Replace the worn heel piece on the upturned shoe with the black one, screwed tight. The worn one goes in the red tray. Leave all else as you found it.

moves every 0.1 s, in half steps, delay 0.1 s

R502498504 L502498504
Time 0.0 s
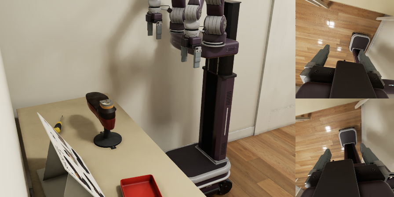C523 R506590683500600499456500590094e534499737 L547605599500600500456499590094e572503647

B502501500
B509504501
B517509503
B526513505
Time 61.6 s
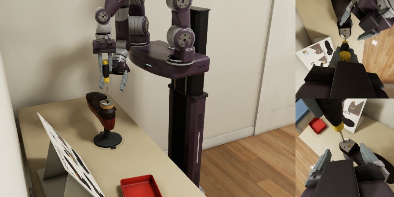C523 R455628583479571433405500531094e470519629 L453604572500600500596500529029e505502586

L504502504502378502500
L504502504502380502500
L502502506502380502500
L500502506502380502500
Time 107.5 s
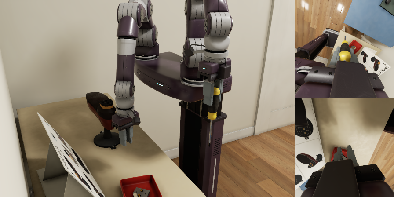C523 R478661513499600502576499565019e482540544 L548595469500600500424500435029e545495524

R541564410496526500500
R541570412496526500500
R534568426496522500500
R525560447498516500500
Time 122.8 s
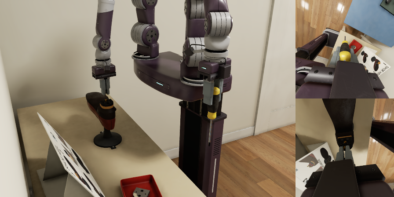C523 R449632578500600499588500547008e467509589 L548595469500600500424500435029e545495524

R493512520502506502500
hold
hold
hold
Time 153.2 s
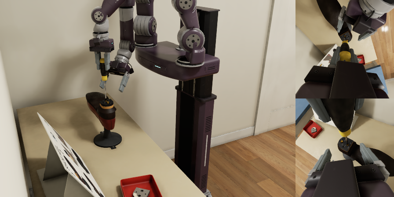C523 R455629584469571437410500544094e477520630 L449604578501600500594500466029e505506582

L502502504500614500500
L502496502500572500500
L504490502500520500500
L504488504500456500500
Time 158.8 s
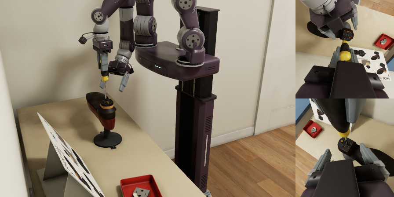C523 R455629584469571437410500544094e477520630 L449604579500600500546500411029e505506583

L512494505500412500500
L510498505500392500500
L506498502498390500500
L502498502498388500500
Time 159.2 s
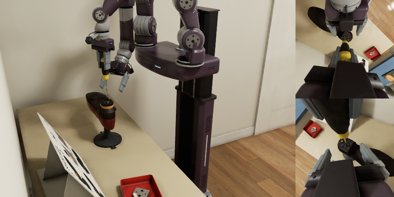C523 R455629584469571437410500544094e477520630 L450603579500600500584500446029e506505583

L502498502500390500500
L502498500500390500500
L502498500500388500500
L502498500500388502500
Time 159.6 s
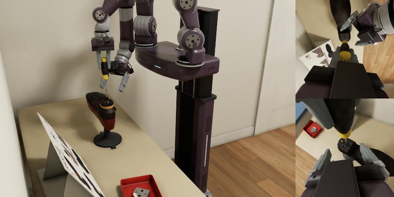C523 R455629584469571437410500544094e477520630 L450603579501600500597499525029e506505583

L502498500500388502500
L502498502500388500500
L502498502500388500500
L502498502500388500500
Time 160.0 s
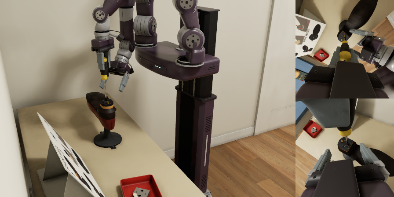C523 R455629584469571437410500544094e477520630 L450603579500600500546500589029e506505583

L502498500500388502500
L502498500500388502500
L504498502500398500500
L502498502500436500500
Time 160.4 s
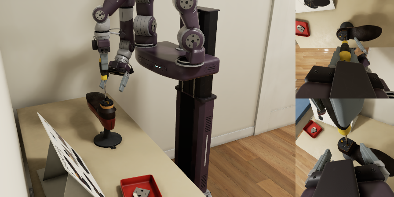C523 R455629584469571437410500544094e477520630 L450603579500600500465500594029e506505583

L502498502500476500500
L502498500
hold
hold
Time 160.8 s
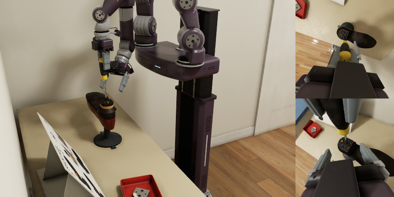C523 R455629584469571437410500544094e477520630 L450603579501600500439500579029e506505583

L502504502500500502500
L500510502500506502500
L502508500500542500500
L502502498498578500500
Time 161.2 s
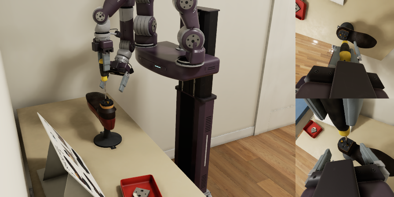C523 R455629584469571437410500544094e477520630 L450604579500600500441500580029e506505583

L502502498498596500500
L500502498498602500500
L500502496500600500500
L500502496500600500500
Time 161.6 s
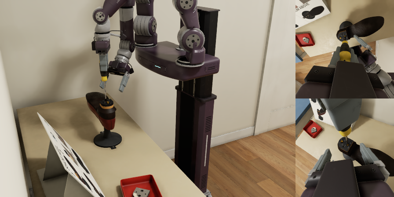C523 R455629584469571437410500544094e477520630 L450604579500600500510500599029e506505583

L500502498498602500500
L498502500498602500500
L498502500498602500500
L498502498498602502500
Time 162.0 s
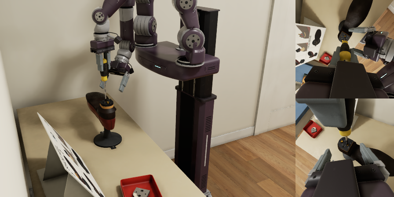C523 R455629584469571437410500544094e477520630 L450604578501600500574499567029e505506582

L498502498500604502500
L498502500498598502500
L498502500498568502500
hold
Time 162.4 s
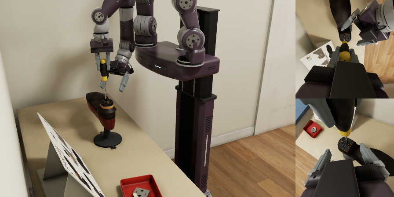C523 R455629584469571437410500544094e477520630 L449604578500600501600500506032e505506582

hold
hold
L500486498
L502472496498498502500
L507470484498458502500
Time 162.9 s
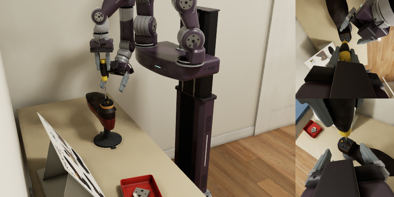C523 R455629584469571437410500544094e477520630 L449604578501600501600499501033e505506582

L515476473496414502500
L517496477498392500500
L509498486500390500500
L502500494500390500500
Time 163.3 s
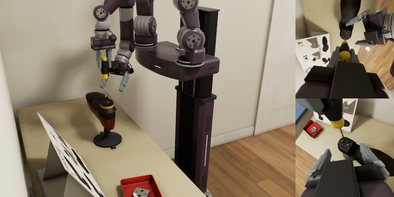C523 R455629584469571437410500544094e477520630 L451601574499600500586501551033e508504581

L502500500500388500500
L502500502502388500500
L504498502502390500500
L504498500500388500500
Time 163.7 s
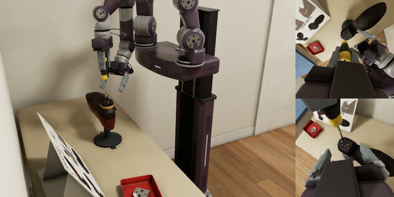C523 R454629584469571437410500544094e477520630 L451601573500600500520500598033e508504581

L502498500500388502500
L502498502500388502500
L502498502500388500500
L502498502500390500500
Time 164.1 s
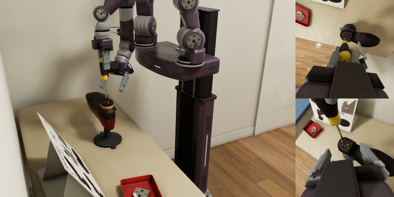C523 R455629584469571437410500544094e477520630 L451601573500600500441500581033e508504581

L502498502500388502500
L502498502500388502500
L502498500500388502500
L502498500500388502500
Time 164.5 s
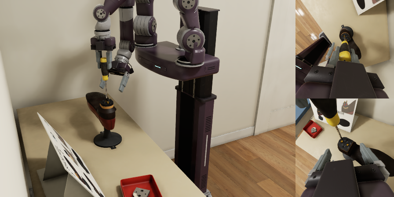C523 R455629584469571437410500544094e477520630 L451601573500600500401500511033e508504581

L502498502500388500500
L502498502500388500500
L502498502500388502500
L502498500500388502500
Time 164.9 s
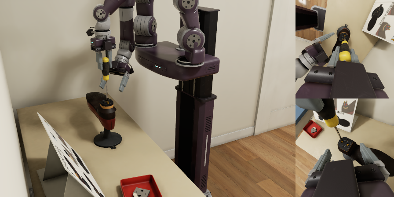C523 R455629584469571437410500544094e477520630 L451601573500600500426500433033e508504581

L502496500500396500500
L502496502500434500500
L502498502
L502498502498496500500
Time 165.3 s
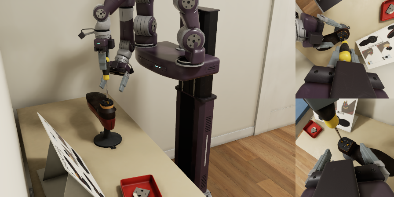C523 R455629584469571437410500544094e477520630 L451601573500600500486500401033e508504581

hold
L502498500500500500500
hold
hold
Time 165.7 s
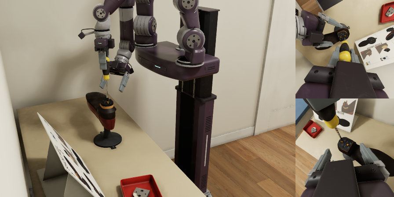C523 R455629584469571437410500544094e477520630 L451601573500600500488500401033e508504581

L504500502
L506504502500498500500
L506508500
L504510500500508500500
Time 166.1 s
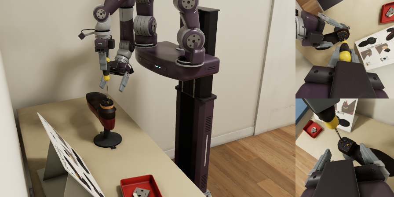C523 R455629584469571437410500544094e477520630 L452601573500600500488500401033e508504581

L502506502500548500500
L502506504500592500500
L504506502502612500500
L504504502502616498500
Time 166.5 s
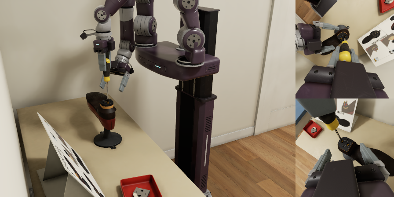C523 R455629584469571437410500544094e477520630 L452602573500600499455499410033e508504581

L504504502500618498500
L504504502500618498500
L504504500500618498500
L504504500500616498500
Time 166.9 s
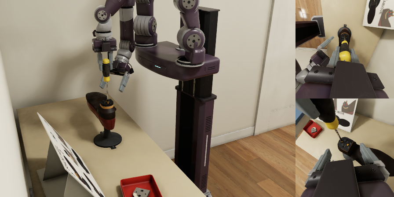C523 R455629584469571437410500544094e477520630 L452603573500600500403500476033e508504581

L504504498500618498500
L504504498500618498500
L504504498500618500500
L502504498498616500500
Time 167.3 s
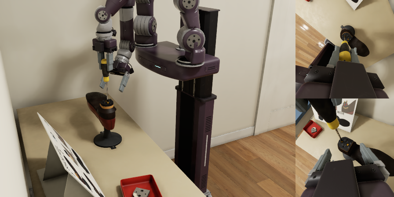C523 R455629584469571437410500544094e477520630 L453603573500600500419500559033e509504581

L502504498498616500500
L500504498498618500500
L500504498498618500500
L500504498498618500500
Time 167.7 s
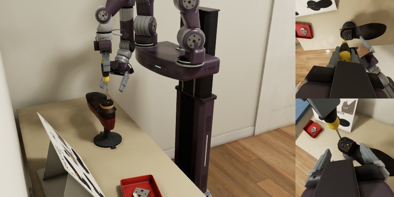C523 R455629584469571437410500544094e477520630 L453603573500600501492499600033e509504580

L498504498498618500500
L498504498498618500500
L498504500498616500500
L498504500500616502500
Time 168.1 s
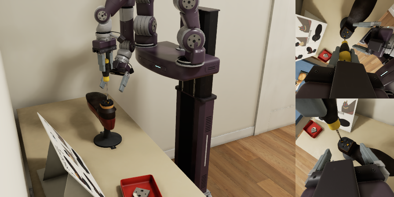C523 R455629584469571437410500544094e477520630 L453603572501600500571499570033e508504580

L498504500500616502500
L498504500500618502500
L498504502500618502500
L498504502500616502500
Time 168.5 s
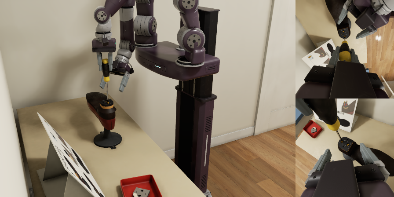C523 R455629584469571437410500544094e477520630 L453603572501600500600499491033e508504580

L498504504500616502500
L498504504500610502500
L500504504500570502500
L500504502502526502500
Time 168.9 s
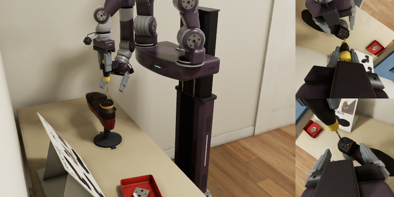C523 R455629584469571437410500544094e477520630 L452603572500600499559499420033e508505580

hold
hold
L500496502
L502490502500490500500
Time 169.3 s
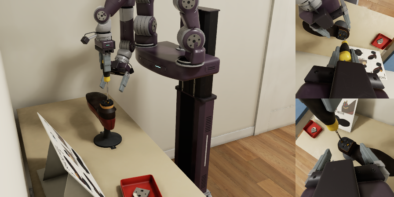C523 R455629584469571437410500544094e477520630 L452603572500600500550500413033e508504580

L502488502500450500500
L502492504500406502500
L502496504500386502500
L502498502500382500500
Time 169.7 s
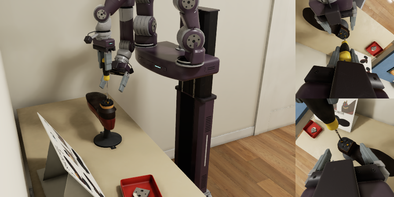C523 R455629584469571437410500544094e477520630 L452602572500600500570500429033e509504581

L502498502500382500500
L502498502500380500500
L502500502500382500500
L502498500500380500500
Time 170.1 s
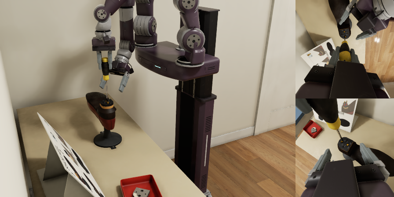C523 R455629584469571437410500544094e477520630 L452601573500600500598500520033e509504581

L502498500500382500500
L502498502500382502500
L502498502500380502500
L502498502500380500500
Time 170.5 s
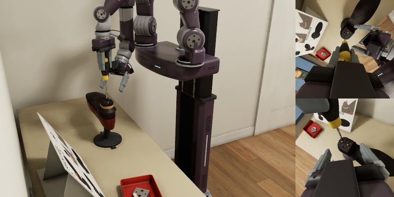C523 R455629584469571437410500544094e477520630 L452602573500600500547500589033e508504581

L502498500502382500500
L502498500500380502500
L502498502500380502500
L502498502500380502500
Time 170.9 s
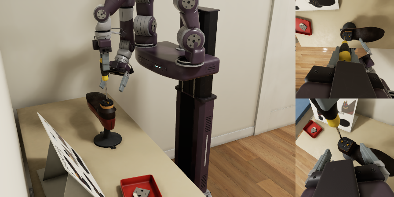C523 R455629584469571437410500544094e477520630 L452602573500600500460500592033e508504581

L502498502500382500500
L502498502500382500500
L502498500500380502500
L502498500500380502500
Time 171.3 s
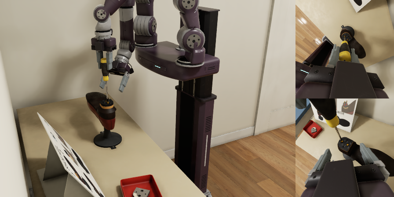C523 R455629584469571437410500544094e477520630 L452602573501600500403501526033e508504581

L504498502500380502500
L502498502500388502500
L502498502500432500500
L502498500500476500500
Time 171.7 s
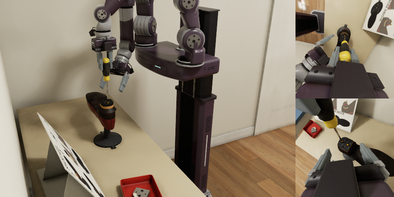C523 R455629584469571437410500544094e477520630 L452602573500600500418500443033e509504581

hold
hold
L502504502500500500500
L502510504500506500500
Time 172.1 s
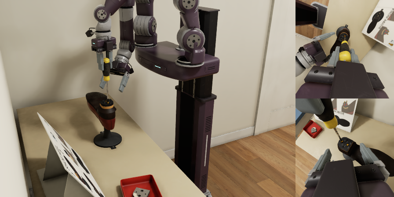C523 R455629584469571437410500544094e477520630 L452602573500600500425500434033e509504581

L502508504500548500500
L504504502500594500500
L504504502500616498500
L504504502500622498500
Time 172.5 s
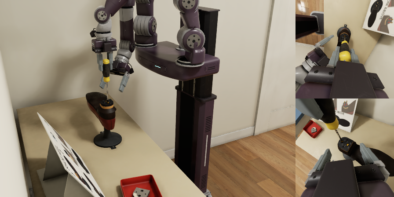C523 R455629584469571437410500544094e477520630 L452603573499600500407499464033e508504581

L504504500500620498500
L504504500500620498500
L504504500500620498500
L504504500500620500500
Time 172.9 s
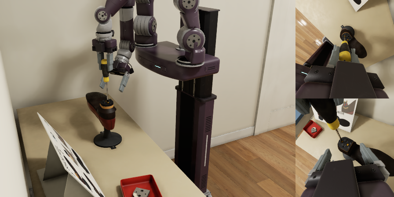C523 R455629584469571437410500544094e477520630 L453603573500600500413500550033e508504581

L504504498500620500500
L502504498500620500500
L502504498498620498500
L502504498498620500500
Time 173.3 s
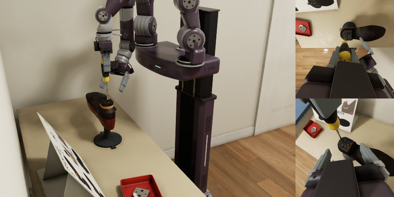C523 R455629584469571437410500544094e477520630 L453603573500600501485499599033e509504580

L502504498498622500500
L500504498498620500500
L500504498498620500500
L500504498498620500500
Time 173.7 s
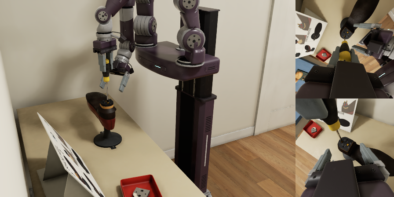C523 R455629584469571437410500544094e477520630 L453603572500600500567500574033e508504580

L498504500500622500500
L498504500500620500500
L498504500500622500500
L500502500500620502500
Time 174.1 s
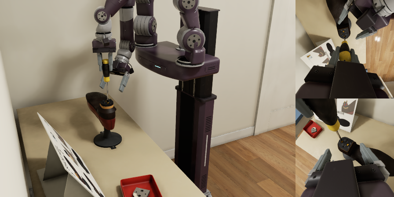C523 R455629584469571437410500544094e477520630 L453603572501600500600499494033e508504580

L500504502500620502500
L500502502500612500500
L500496502500572500500
L500490502500520500500
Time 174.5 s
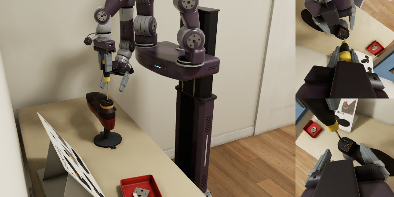C523 R455629584469571437410500544094e477520630 L452603572500600500560500420033e508505580

L500488504500456502500
L502492506500406502500
L504498506500386500500
L502498502500382500500
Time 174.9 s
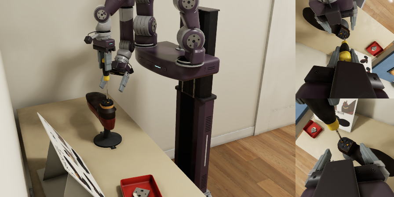C523 R455629584469571437410500544094e477520630 L452602573500600500577500437033e509504581

L500498500500380500500
L502498500500380500500
L502498502500380500500
L502498502500380502500
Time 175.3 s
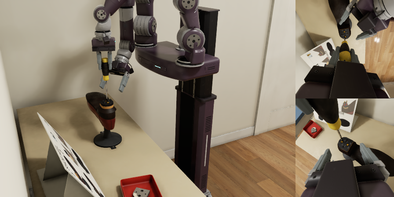C523 R455629584469571437410500544094e477520630 L452602573500600500598500520033e508504581

L502498502500380502500
L504498502500380500500
L502498500502380500500
L502498500502380502500
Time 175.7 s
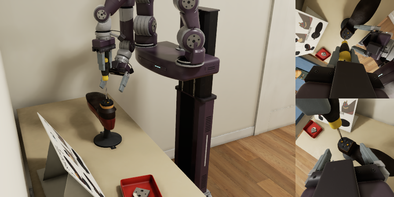C523 R455629584469571437410500544094e477520630 L452602573500600500546500589033e508504581

L502498502500382500500
L502498502500382500500
L502498502500380502500
L502498500500380502500
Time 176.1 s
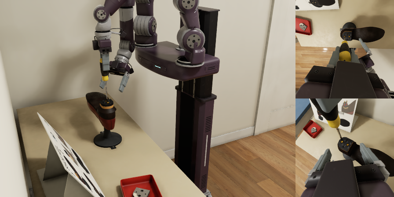C523 R455629584469571437410500544094e477520630 L452602573500600500460500592033e508504581

L502498502500382500500
L502498502500382500500
L502498502500380502500
L502498500500380502500
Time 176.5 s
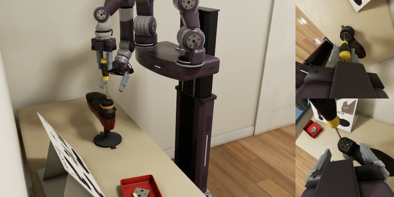C523 R455629584469571437410500544094e477520630 L452602573500600500404500527033e508504581

L502498500500380502500
L502498500500388502500
L502498502500430500500
L502498502500476500500
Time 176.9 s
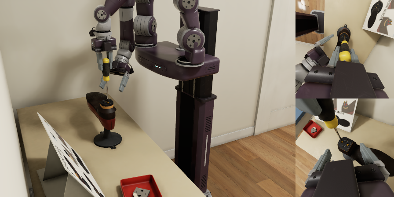C523 R455629584469571437410500544094e477520630 L452602573500600500413500451033e508504581

hold
L502498502500500500500
hold
L502506500
L504512500500508500500
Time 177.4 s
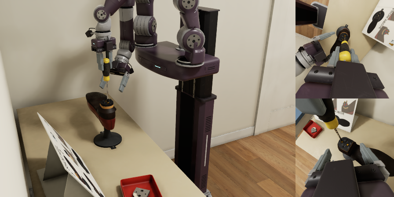C523 R455629584469571437410500544094e477520630 L452602573500600500425500434033e508504581

L504508502500548500500
L504504502500594498500
L504504502500614498500
L504504502500620498500
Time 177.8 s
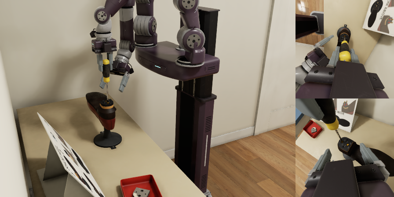C523 R455629584469571437410500544094e477520630 L452603573500600500407500464033e508504581

L504504502500620498500
L506504500500622498500
L506504500500622498500
L504504500500622498500
